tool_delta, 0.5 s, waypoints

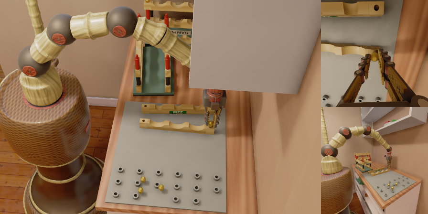R 211 1395 1126, 1 100 0, 100 -1 1, 20. Base. Camera 1484, 0 76 65, 100 1 0

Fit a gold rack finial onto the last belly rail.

R500497517500500500480 B500500500
